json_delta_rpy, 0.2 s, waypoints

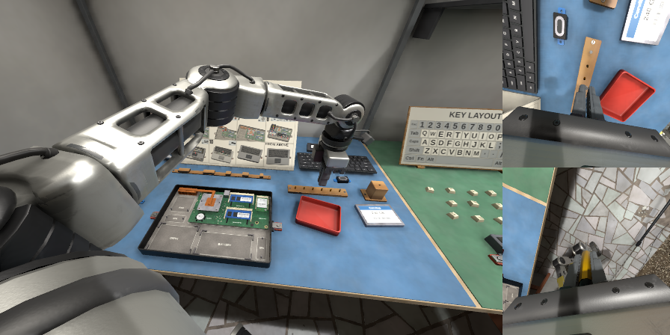R 289 -290 195, 0 0 -100, -39 -92 0, 16. L 552 112 55, 1 0 -100, -87 -50 0, 4. Base. Head 36 39. Camera 109 50 423, 63 46 -63, 59 -81 0

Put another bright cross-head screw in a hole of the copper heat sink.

{"right": {"position": {"x": 0.1, "y": 0.3, "z": 0.1}, "rotation": {"roll": -0.1, "pitch": 0.0, "yaw": 0.0}, "grip": 0.00}, "left": {"position": {"x": -36.3, "y": 42.8, "z": 2.2}, "rotation": {"roll": -0.1, "pitch": 0.4, "yaw": 0.1}, "grip": 0.00}, "base": {"forward": 0.2, "left": 0.0, "turn_left": 0.0}}
